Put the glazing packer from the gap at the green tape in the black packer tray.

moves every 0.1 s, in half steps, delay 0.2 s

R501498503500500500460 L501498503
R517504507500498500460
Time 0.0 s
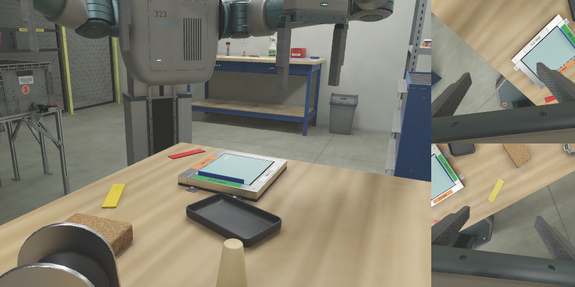C517 R446507401500600500410500456128e366453426 L551525441500600500410500455128e604474505

R543514511500492500460
R572528518500488500460
R592538522500484500460
R604544524500482500468e588502467
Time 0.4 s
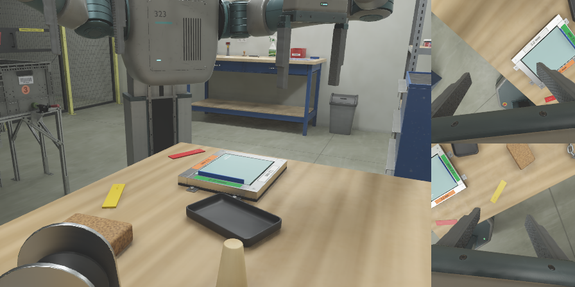C517 R452510402500600500412500452060e371453424 L551525441500600500410500455128e604474505

R605548524498480499500e594504468
R604552524498478499500e595508471 L499498504
R601554525499476497500
R597558524501476498500
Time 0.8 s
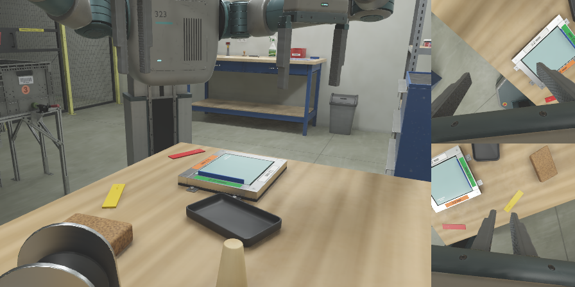C517 R469517405499600500418500443028e383453420 L551525441500600500410500455128e604474505

R595564523501476498500
R590572522500474500500
R586576520498470499500e589538484
R578584518499468497500e579542487
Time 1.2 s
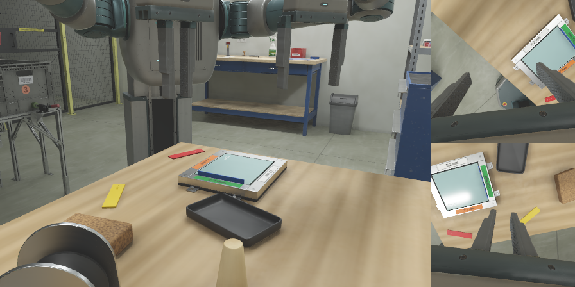C517 R489530409499600500429500430028e404459414 L551525441500600500410500455128e604474505

R569590515499466497500
R550590514501466498500
R533584508499470497500
R517566505499476497500
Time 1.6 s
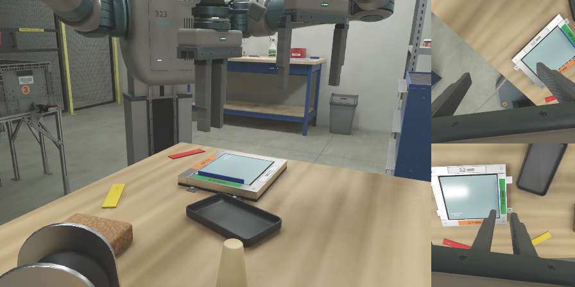C517 R502546412499600500445500417028e417467412 L551525441500600500410500455128e604474505

R507548504498482499500
R503526503
R501512503
R499502502
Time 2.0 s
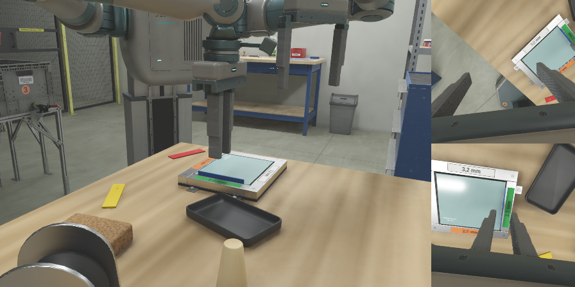C517 R504556413500600500455500411028e420472411 L551525441500600500410500455128e604474505

hold
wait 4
R497496503
hold
hold
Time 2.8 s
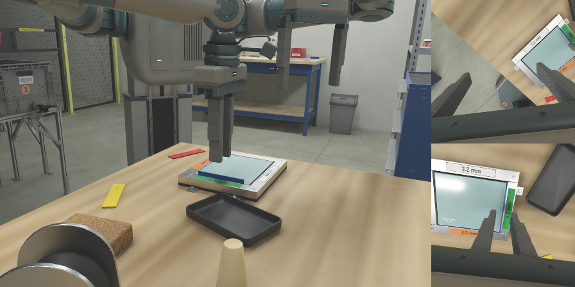C517 R504557413500600500455500410028e420473411 L551525441500600500410500455128e604474505

hold
R499500502
R502518501501498498500
R502536501
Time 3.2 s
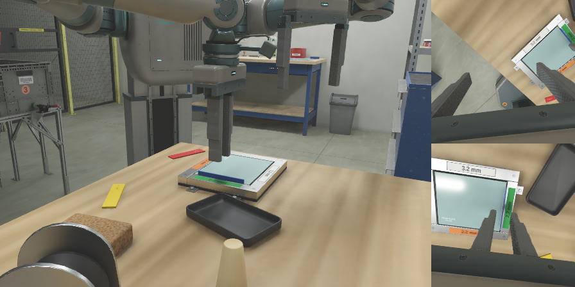C517 R504557413500600500455500410028e420473411 L551525441500600500410500455128e604474505

R500546500
R500542500
R499532502500500500500
R499522502
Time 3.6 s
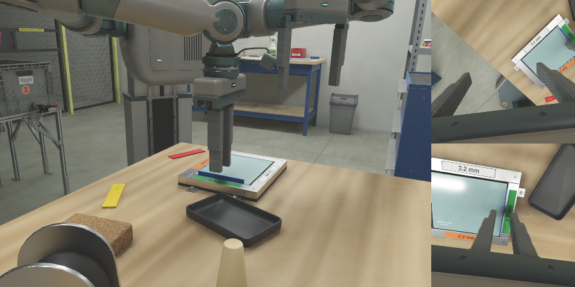C517 R504564413500600500456500410028e421478411 L551525441500600500410500455128e604474505

hold
hold
hold
R499498502500500500472
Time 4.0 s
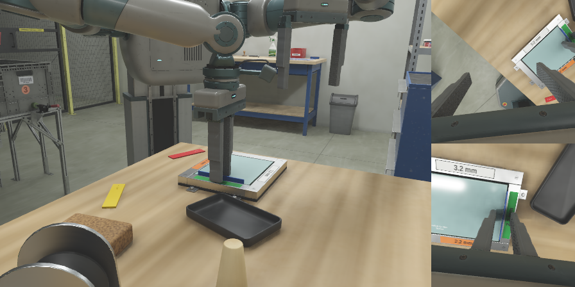C517 R504567413500600500456500410028e421480411 L551525441500600500410500455128e604474505

hold
hold
hold
hold
R497490501
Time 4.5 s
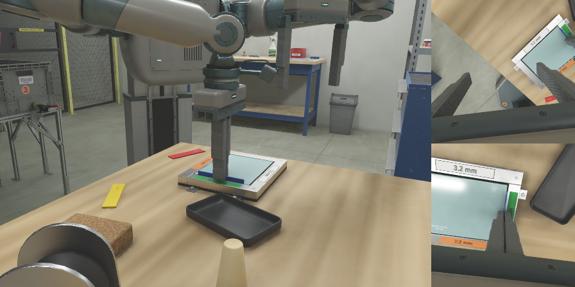C517 R504567413500600500456500410001e421480411 L551525441500600500410500455128e604474505

R497482501
R497472501
R499466502e499478502
R499462502
R499460502
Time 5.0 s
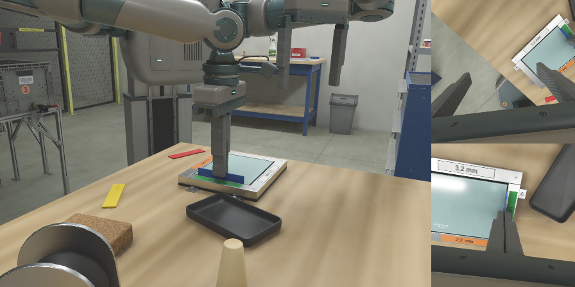C517 R504564413500600500456500410001e421479411 L551525441500600500410500455128e604474505

R499472502
hold
hold
hold
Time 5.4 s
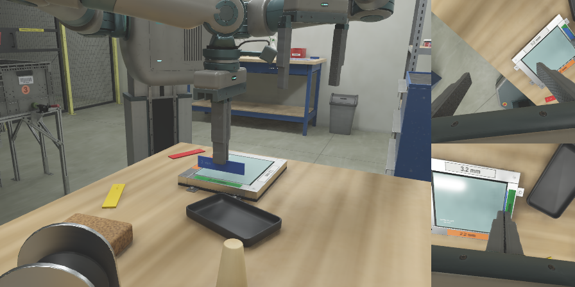C517 R504558413500600500456500410001e420474411 L551525441500600500410500455128e604474505

R501494475492506504500
R503490449485514508500
R508490421477520514500
R511494405472522516500
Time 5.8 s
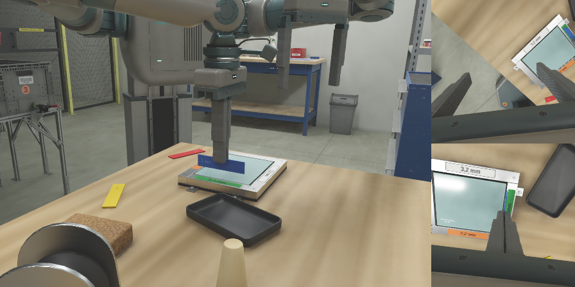C517 R504558412500600499456499410001e421474411 L551525441500600500410500455128e604474505

R511502399471524518500
R510508400471526520500
R509520411471526520500
R509530423471524520500
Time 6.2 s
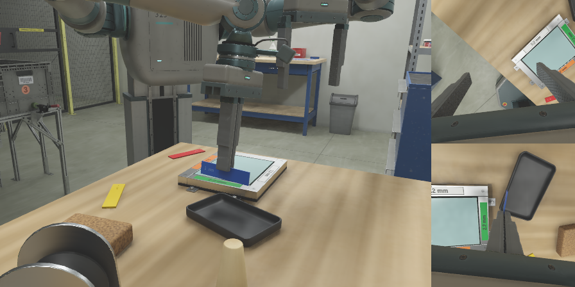C517 R506557395489598485445482418001e430472413 L551525441500600500410500455128e604474505

R506536445476520518500
R503536463481514515500
R500532481489508509500
R499526491
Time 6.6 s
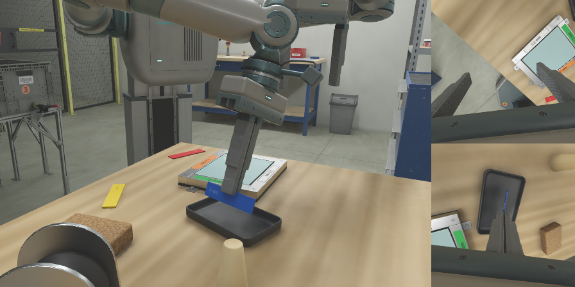C517 R508562381474593473437462432001e445475416 L551525441500600500410500455128e604474505

R499514497
R497506501498500499500
hold
hold
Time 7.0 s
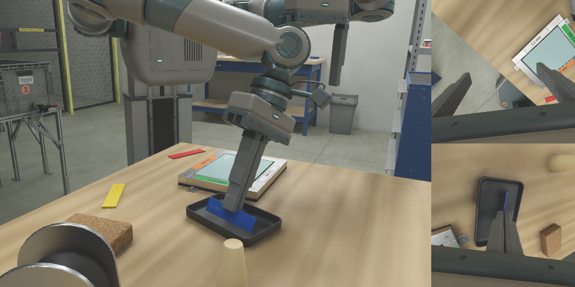C517 R508567378469590470436457436001e450479417 L551525441500600500410500455128e604474505

hold
R499498502500500500533
hold
hold
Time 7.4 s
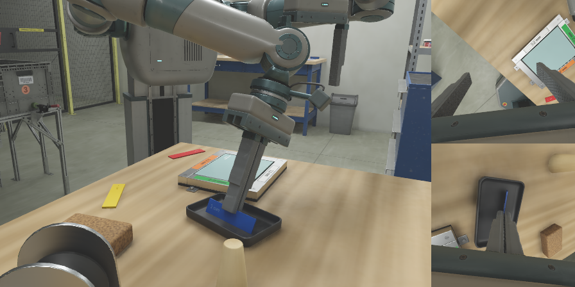C517 R508567378469590469436456436001e450479417 L551525441500600500410500455128e604474505

hold
R497492501
R501466504
R504434508
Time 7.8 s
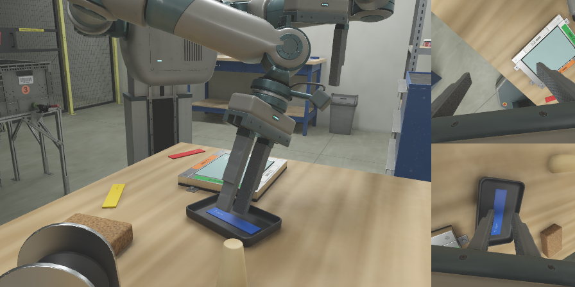C517 R508567378469590469436456436034e450479417 L551525441500600500410500455128e604474505

R509402511
R510384514e505434512
R510382514e508432515
R508394513
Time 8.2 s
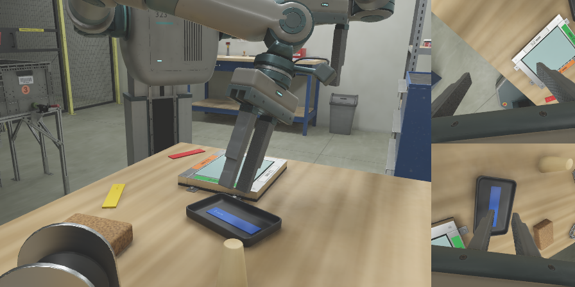C517 R510553380469590469436456436034e449470418 L551525441500600500410500455128e604474505

R503430509
hold
hold
hold
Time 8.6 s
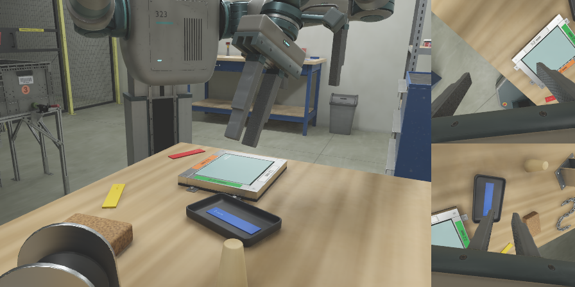C517 R511539381469590469436456436034e450461420 L551525441500600500410500455128e604474505

hold
hold
hold
hold
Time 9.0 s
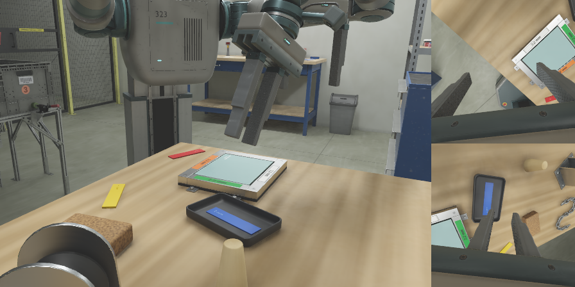C517 R511539381469590469436456436034e450461420 L551525441500600500410500455128e604474505

R499498502
hold
hold
hold
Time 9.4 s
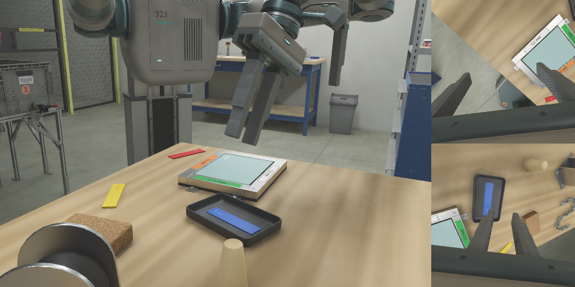C517 R511539381469590469436456436034e450461420 L551525441500600500410500455128e604474505

done
